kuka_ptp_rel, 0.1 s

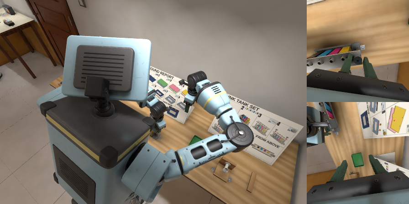R joints 120 41 -88 102 98 -96 -29, 491 -193 291, 0 0 -100, 100 1 0, 65. L joints 105 2 -103 101 82 -78 -103, 352 -65 105, -1 0 -100, -39 -92 1, 32. Torso joints 448. Base. Camera -100 -359 1037, 52 37 -77, 58 -82 -1

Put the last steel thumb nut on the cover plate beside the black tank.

L: PTP_REL {A1 0.85, A2 0.81, A3 0.90, A4 0.86, A5 0.67, A6 -0.65, A7 0.08}
